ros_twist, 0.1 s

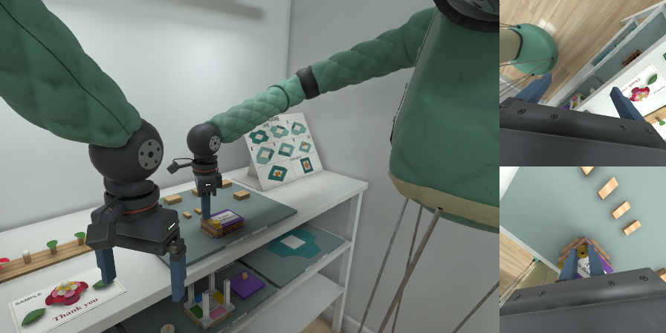R 622 53 64, 0 -1 -100, 78 -62 0, 20. L 432 374 136, 0 -1 -100, 93 36 0, 110. Base. Camera 93 570 442, 56 -77 -31, -80 -60 3

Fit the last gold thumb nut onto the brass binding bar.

right_twist: {linear: {x: 0.000, y: 0.000, z: 0.000}, angular: {x: 0.00, y: 0.00, z: 0.00}}
right_gripper: {position: 0.010}
left_twist: {linear: {x: 0.000, y: 0.000, z: 0.000}, angular: {x: 0.00, y: 0.00, z: 0.00}}
left_gripper: {position: 0.110}
cmd_vel: {linear: {x: 0.000, y: 0.000}, angular: {z: 0.00}}
